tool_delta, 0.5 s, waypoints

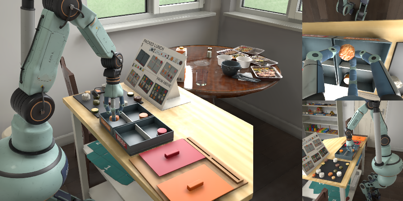R -169 674 1189, 0 98 -18, -6 18 98, 30, tips 0 -43 147, 11 7 148, -10 7 147. Base. Camera 752, 0 45 89, 100 0 0

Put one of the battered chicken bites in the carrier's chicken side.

R499506536500500502485t500508499i493495496m506495496 B500500500
